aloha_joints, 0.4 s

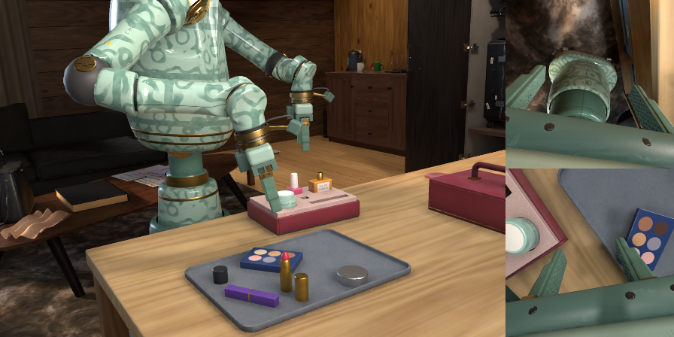R joints -45 40 30 124 72 -83 21, 228 -456 97, 24 2 -97, 9 -100 0, 65. L joints 58 18 -86 104 90 -111 121, 347 23 114, 0 0 -100, 0 -100 0, 110. Torso joints 371. Base. Camera 184 -1395 394, 1 97 -24, 100 -2 -5
[1.011, 0.308, -1.496, 1.823, 1.569, -1.945, 2.117, 1.00, -0.785, 0.700, 0.516, 2.167, 1.264, -1.442, 0.372, 0.59, 0.371, 0.000, 0.000, 0.000]

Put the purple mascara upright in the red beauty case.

[1.012, 0.308, -1.497, 1.824, 1.570, -1.947, 2.119, 1.00, -0.824, 0.511, 0.722, 1.992, 1.268, -1.183, 0.098, 0.59, 0.371, 0.000, 0.000, 0.000]
